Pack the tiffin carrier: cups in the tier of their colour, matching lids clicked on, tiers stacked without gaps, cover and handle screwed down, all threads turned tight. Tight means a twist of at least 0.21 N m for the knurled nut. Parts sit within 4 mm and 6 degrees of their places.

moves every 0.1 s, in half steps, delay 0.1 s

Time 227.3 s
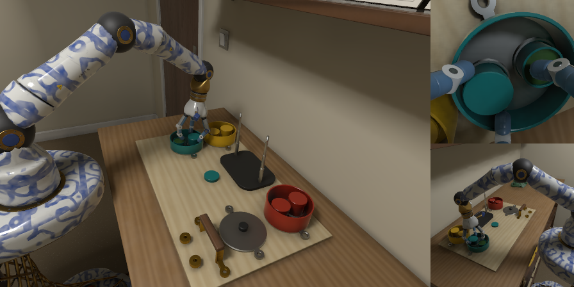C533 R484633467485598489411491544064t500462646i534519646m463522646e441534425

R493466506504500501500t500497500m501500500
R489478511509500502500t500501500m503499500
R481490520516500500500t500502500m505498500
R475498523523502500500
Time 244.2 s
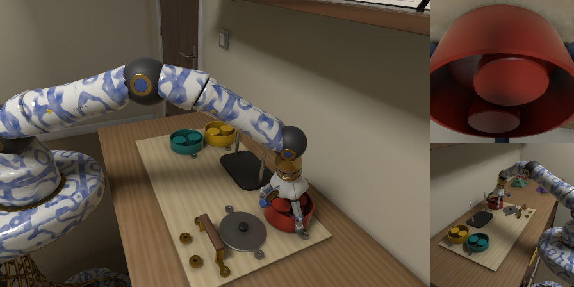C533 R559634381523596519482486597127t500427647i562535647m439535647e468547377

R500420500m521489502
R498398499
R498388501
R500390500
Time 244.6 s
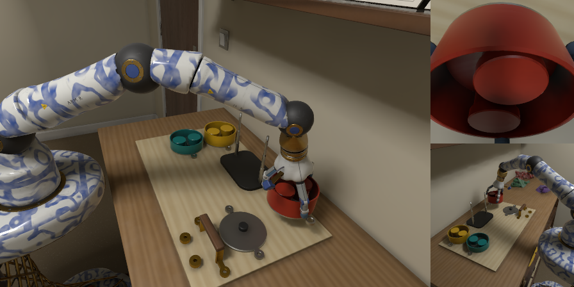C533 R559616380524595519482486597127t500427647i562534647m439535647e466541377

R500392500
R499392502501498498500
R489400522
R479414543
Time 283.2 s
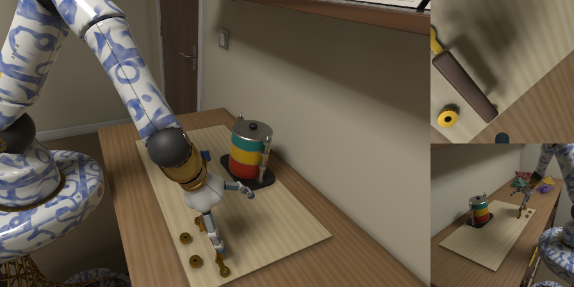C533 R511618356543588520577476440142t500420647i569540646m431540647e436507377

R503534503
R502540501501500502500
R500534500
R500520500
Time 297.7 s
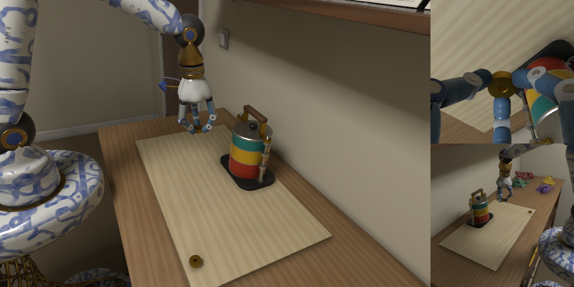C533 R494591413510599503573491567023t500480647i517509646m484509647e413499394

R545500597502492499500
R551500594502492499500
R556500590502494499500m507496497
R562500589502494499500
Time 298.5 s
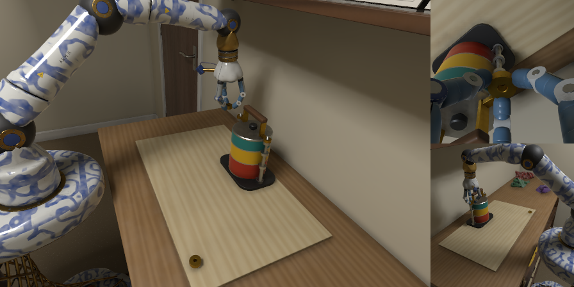C533 R519590452509600504566491575023t500480647i517509646m484509647e436522417

R548502477
R523498465
R509496479501500498500
hold
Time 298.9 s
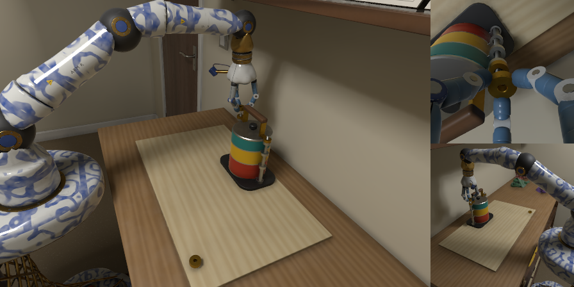C533 R527590449509599505565490575023t500480647i517509646m484509647e446531415

Rt500505498i494496497m506496497
Rt500504498i495497498m505497498
R499502498
R499506498
R499508498
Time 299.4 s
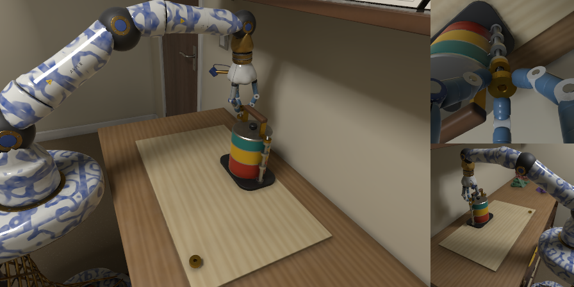C533 R527591449510599505565490575023t500480647i517509647m484509647e446530415

R499510498
R500512500
R500510500
R500506500
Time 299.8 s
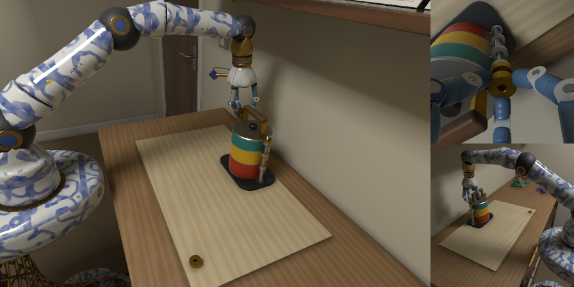C533 R527593449510599505565490575023t500480647i517509647m484509647e446530415

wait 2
Rt500503499i496497498m504497498
Rt500501500i499499500m501499500
Rt500499500i501500500m499500500
Rt500499500i501501500m499501500
Rt500498500i502501500m498501500
Rt500497500i502501500m498501500
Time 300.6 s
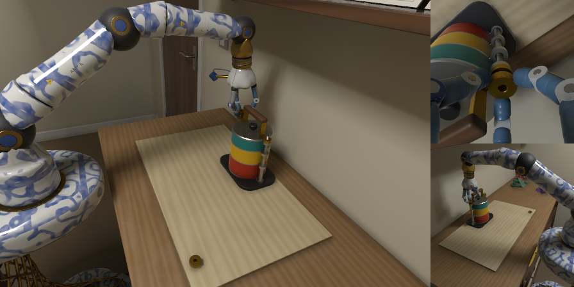C533 R527594449510599505565490575026t500479647i518510647m482510647e446530416

Rt500494500i505503500m494503500
Rt500491500i508505500m491505500
Rt500493500m493504499
hold
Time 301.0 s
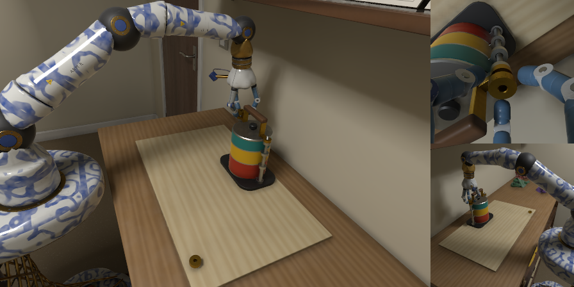C533 R527594449510599505565490575040t500471647i524514647m476514647e446530416

hold
hold
R500500500502500499500
R499498498509502495500
R499492496518506489500e468456490
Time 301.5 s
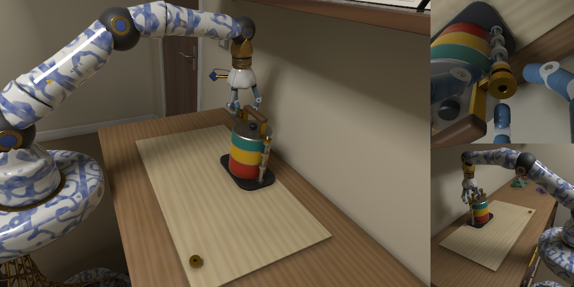C533 R527594449510599505565489575046t500469647i527516647m473515646e446530415

R496490495523508485500e460450484
R501490496522508488500e471458479
R519494501515504494500e500490485
R531498506
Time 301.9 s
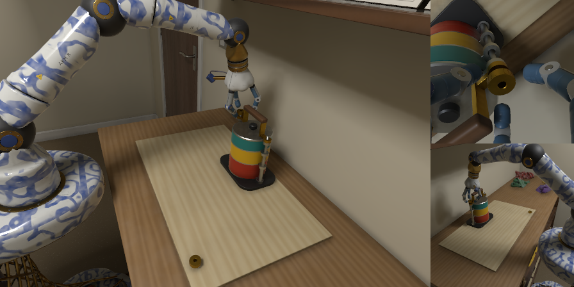C533 R528592449519596519567473569046t500469647i527516647m473515646e439521412

R514502519
R489500534
R487500545
R497502542t500506499
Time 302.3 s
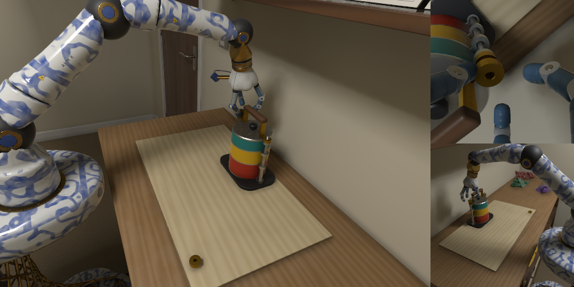C533 R530592451520596521567471568050t500464648i527516647m473515646e441523413

R479502498t500510498
R458500453t500511498
R494496454
R548500485t500499500
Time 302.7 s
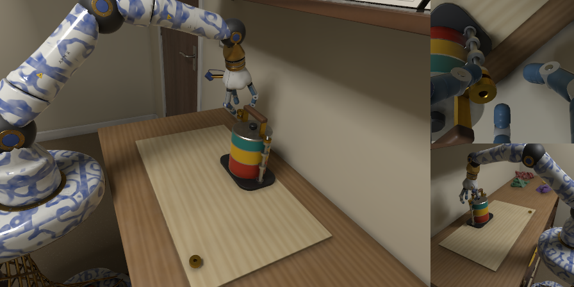C533 R525592452520595522567470568045t500471646i527516647m473515646e437519412

R541506514498500501500
R500500531t500498500
R489498544
R498502544t500506499
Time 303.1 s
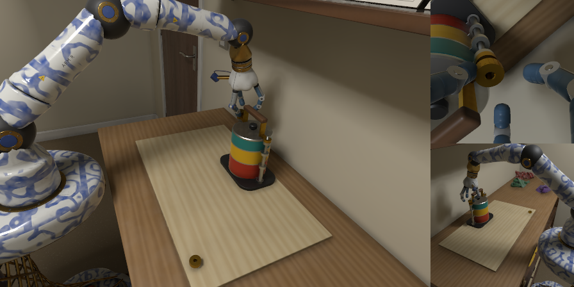C533 R530592451520596521567471568049t500464647i527516647m473515646e441523412

R479502500t500509498
R458500453t500510498
R494496454t500505499
R548500485t500500501
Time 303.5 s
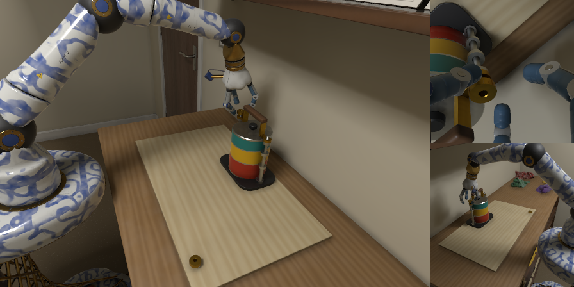C533 R525592452521595522567470568045t500470646i527516647m473515646e437518412

R542506516t500498501
R500500531
R487498545
R496502545
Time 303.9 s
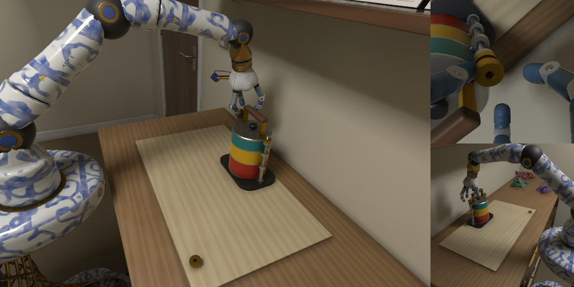C533 R530592451520596521567471568050t500464648i527516647m473515646e441523412

R479502500t500509498e474480503
R458500453t500510497
R494496454
R550498484t500500501
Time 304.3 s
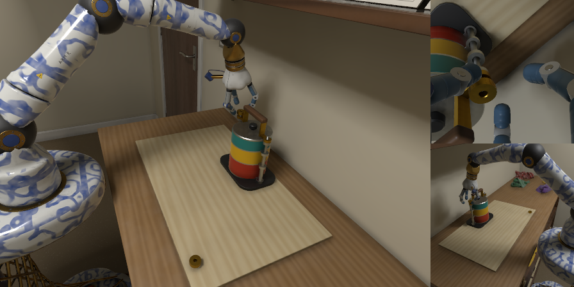C533 R525592452520595522567470568045t500470646i527516647m473515646e436519412

R541506514t500498501
R498502532t500498501
R487498545
R498502546t500505499
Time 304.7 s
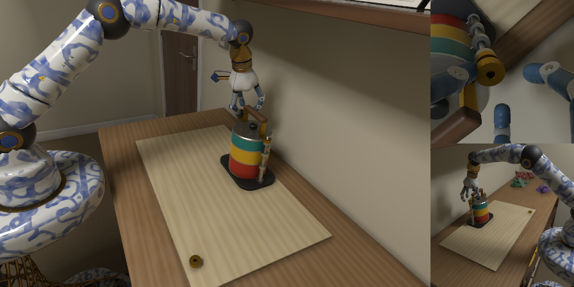C533 R530592451520596521567471568049t500465648i527516647m473515646e441523413

R478502502t500509498
R457502456t500511498
R494496454
R549498482t500499500
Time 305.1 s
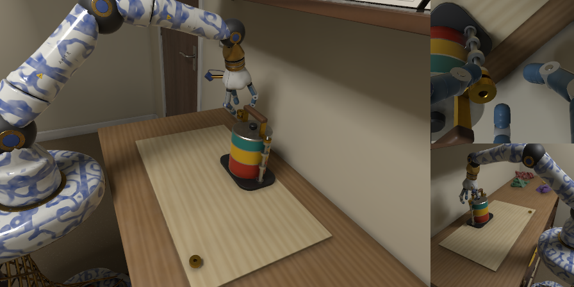C533 R525593452520595521567470568045t500470646i527516647m473515646e436519412

R541506514
R498502532
R487498545
R498502546
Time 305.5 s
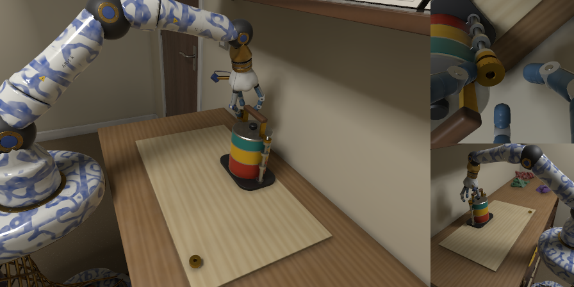C533 R530592451520596521567471568049t500465647i527516647m473515646e441523412

R486502508t500509499
R462502467t500510498
R464498466t500506499e464460489
Rt500501500
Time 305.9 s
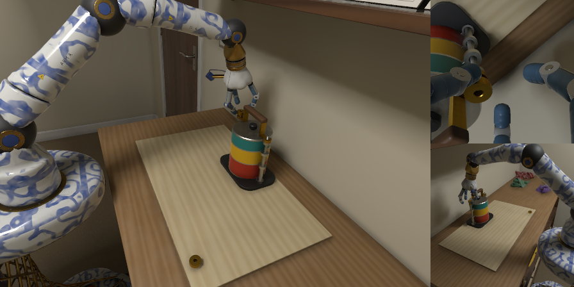C533 R526593453520596521567471568046t500470646i527516647m473515646e437520412

R501502502t500498500
hold
Rt500498500
hold
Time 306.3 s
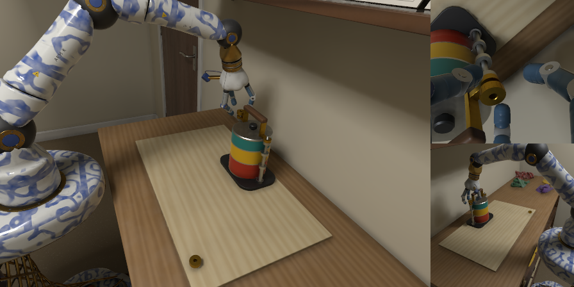C533 R524593451520595522567470568045t500470646i527516647m473515646e436518412

R517500495
R546498487
R544498494501500502500
R509500516
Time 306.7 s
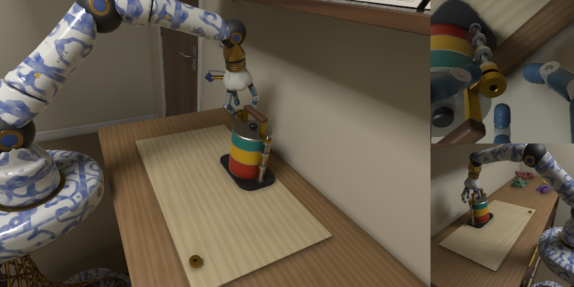C533 R528592450520596521567471568046t500469646i527516647m473515646e439521412

R489498536t500502500
R497500549t500504500
R492502523t500507499
R461502471t500510498
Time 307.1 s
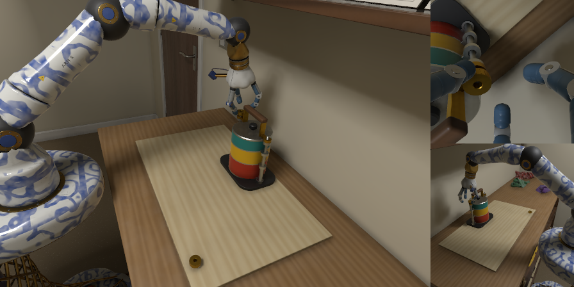C533 R529592456519596521567471568051t500462648i527516647m473515646e442525414

R469498448t500508498
R526496468t500501500
R552504500t500498500
R519506524t500497501
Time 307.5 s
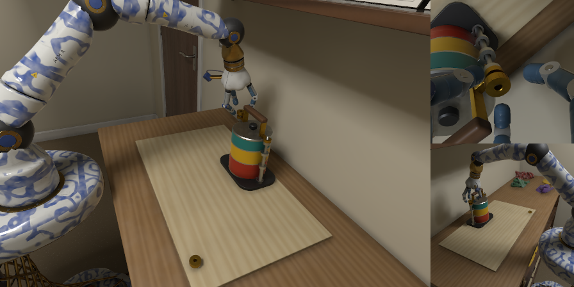C533 R527592449520595522567470568044t500472646i527516647m473515646e439520411

R490498538
R495500549
R490502525t500507498
R461502471t500510498
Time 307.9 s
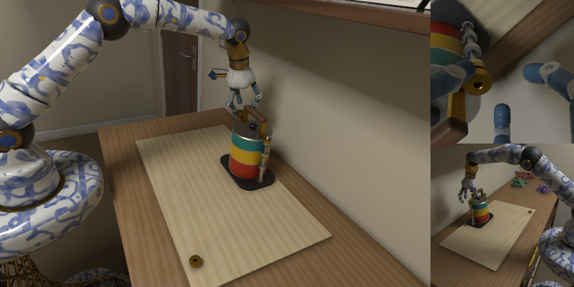C533 R529592456519596521567471568051t500462648i527516647m473515646e442525414

R469498448t500507498e464456483
R526496468t500501500
R552504502t500498500
R519504524
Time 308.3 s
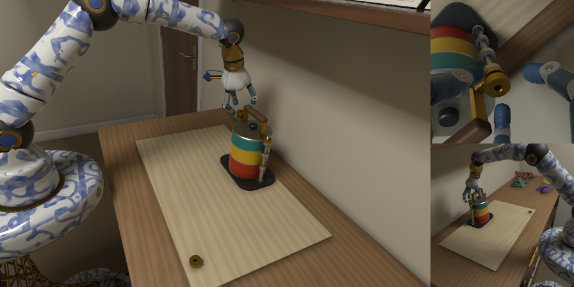C533 R527592449520595522567470568044t500472646i527516647m473515646e439521412

R489498536t500501500
R497500549t500505500
R492500523t500507499
R461500471t500510498
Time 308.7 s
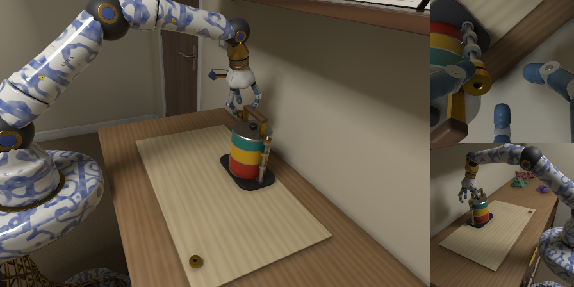C533 R529592456519596521567471568051t500462648i527516647m473515646e442525415

R469498448t500507498
R526498468t500501500
R552504502t500498500
R520504526
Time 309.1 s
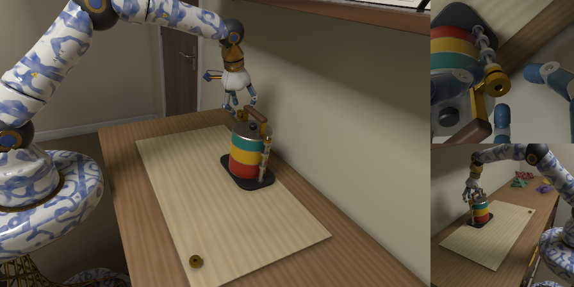C533 R527592449520595522567470568044t500472646i527516647m473515646e439520411

R490498538t500501500
R495500549
R492502523t500507499
R463502471t500509498
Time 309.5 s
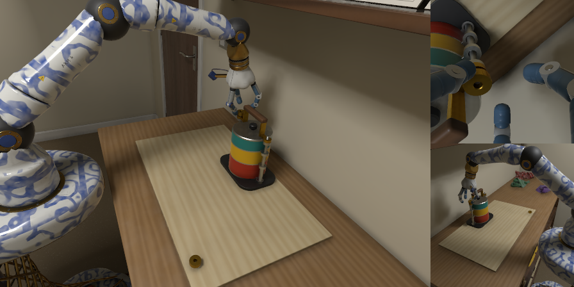C533 R529592456519596521567471568051t500462648i527516647m473515646e442525414

R470498450t500507498
R526496468t500502500
R552502500t500499500
R517504524t500497501
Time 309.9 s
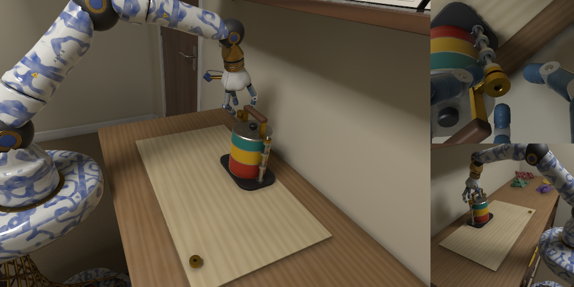C533 R527592449520595522567470568044t500472646i527516647m473515646e439520411

R488498539
R497500549
R492502523t500506499e490502515
R463502471t500509498
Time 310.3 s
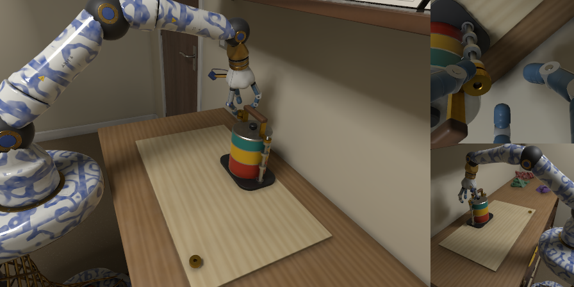C533 R529592456519596521567471568050t500463648i527516647m473515646e442525414

R470498450t500507498
R526496468t500501500
R552504500
R519506524t500498501
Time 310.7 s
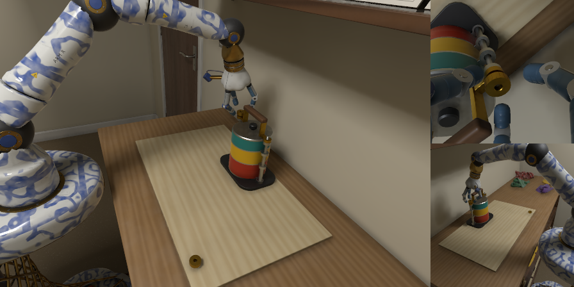C533 R527592449520595522567470568045t500471646i527516647m473515646e439521412

R490498538
R495500549
R495502528t500507498
R472502483t500509498
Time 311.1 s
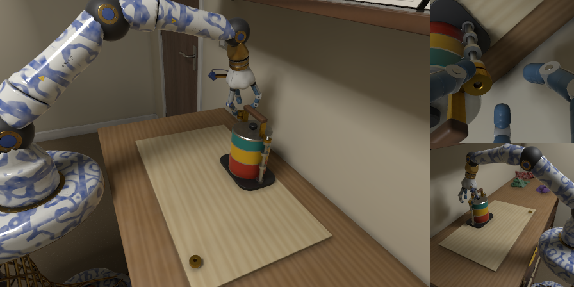C533 R529592456519596521567471568051t500462648i527516647m473515646e441525415

R460498461t500507498
R475496476t500502500
Rt500499500
Rt500498501
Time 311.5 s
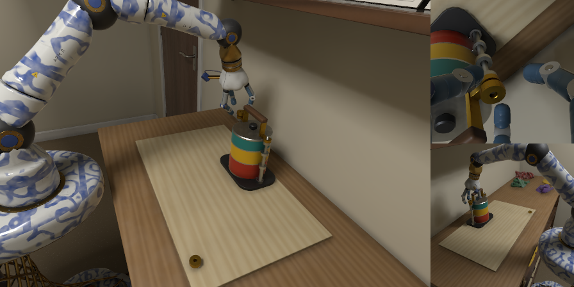C533 R524592451520595522567470568045t500471646i527516647m473515646e436518412

hold
R517500495
R548500487t500499500
R548502495
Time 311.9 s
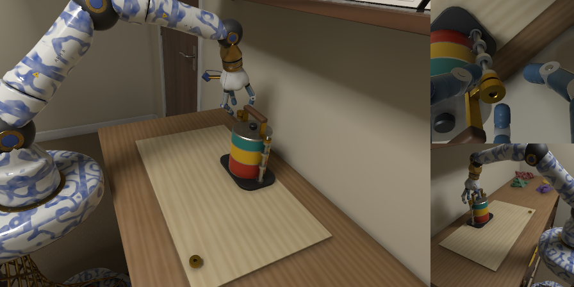C533 R525593451520596522567471568046t500469647i527516647m473515646e437519412

R511500518
R490498538
R495500549t500506499
R490502524499502498500t500509498
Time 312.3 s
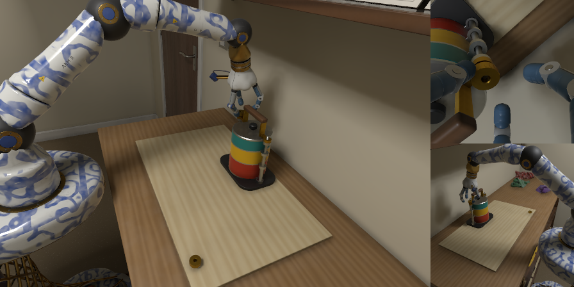C533 R529592453519596521567472568051t500462648i527516647m473515646e442524413

R461502471t500511498
R469498448t500508498
R526496466t500501500
R552504500t500498500
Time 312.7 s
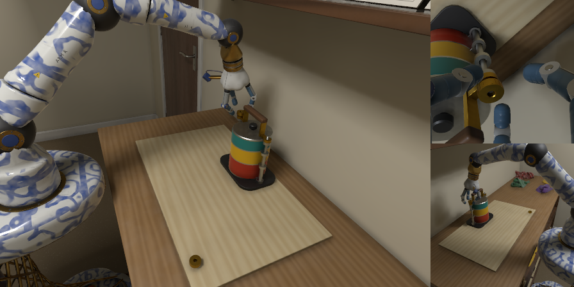C533 R524592450521596521568470567044t500472646i527516647m473515646e436519412

R519506524t500497501e515524517
R490498538e496510522
R495500551e503518520
R490502525502500499500t500507499e492498508
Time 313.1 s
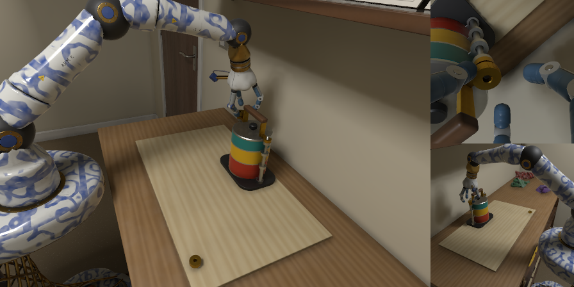C533 R529592452520596520568472568050t500463648i527516647m473515646e441524414

R461502471t500510498
R469498448t500507498
R526496468t500502499
R552502502t500499500
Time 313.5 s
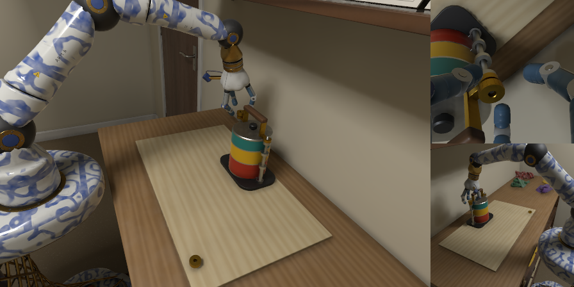C533 R524592450521595521568470567045t500471646i527516647m473515646e436519412

R519504524t500498501
R490498538t500501500
R497500551
R492502525t500507499
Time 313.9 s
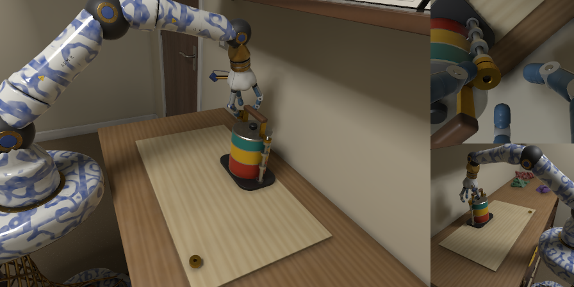C533 R529592453520596521568472568050t500464648i527516647m473515646e441524414

R461502471t500510498
R469498448t500507498
R526496468t500502499
R552504500t500499500
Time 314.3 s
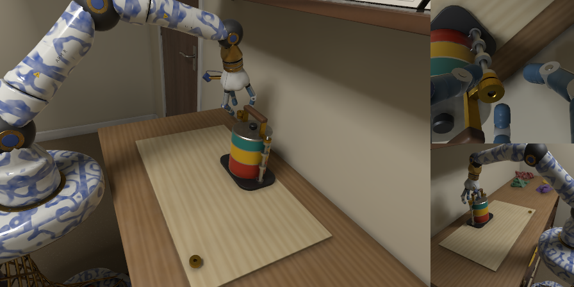C533 R524592450521595522568470567045t500471646i527516647m473515646e436519412

R519506524t500498501
R490498538t500501500
R495500551
R492502525t500507499
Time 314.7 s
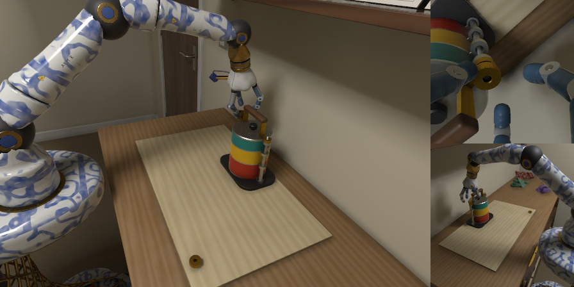C533 R529593453520596521568471568050t500464648i527516647m473515646e441524413

R463502473t500509498e456454491
R470498450t500507499
R526496468t500502500
R552502500t500499500
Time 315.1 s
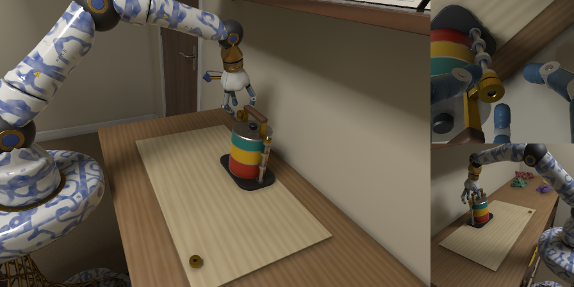C533 R524593451521596521568470568045t500471646i527516647m473515646e436519413

R519504524
R488498539
R495500549
R492502525t500507499
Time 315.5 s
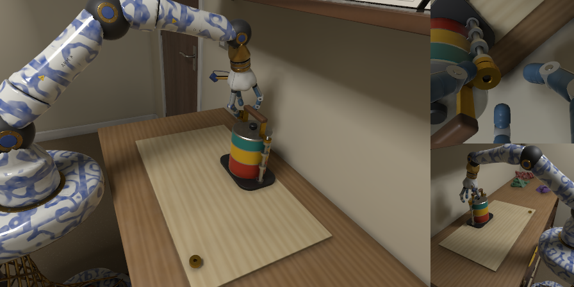C533 R529593453520596521568472568050t500463647i527516647m473515646e441524414

R463502473t500509498
R470498450t500507499
R525496468t500502500
R552502500t500499500
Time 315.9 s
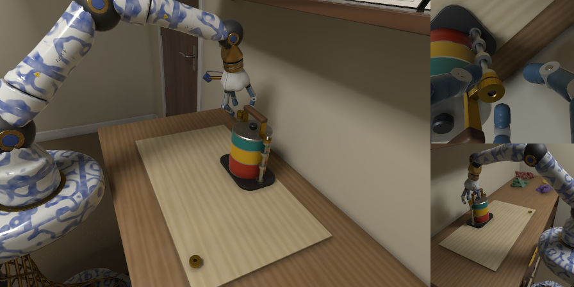C533 R525593450521595521568470567045t500471646i527516647m473515646e436519412

R519504524
R490498538t500501500
R495500551
R495502528t500507499
